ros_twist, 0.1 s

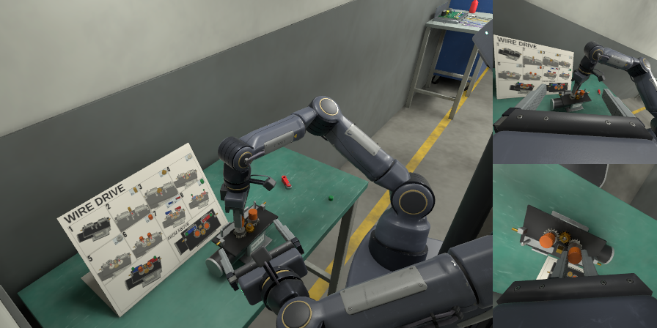R 496 19 959, 0 0 -100, -21 98 0, 25. L 371 236 1144, 65 -73 -21, -68 -69 26, 110. Base. Camera 196 664 1664, 32 -75 -59, -93 -38 -2

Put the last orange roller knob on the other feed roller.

right_twist: {linear: {x: -0.003, y: 0.002, z: -0.011}, angular: {x: 0.00, y: 0.00, z: 0.00}}
right_gripper: {position: 0.000}
left_twist: {linear: {x: 0.000, y: 0.000, z: 0.000}, angular: {x: 0.00, y: 0.00, z: 0.00}}
left_gripper: {position: 0.110}
cmd_vel: {linear: {x: 0.000, y: 0.000}, angular: {z: 0.00}}
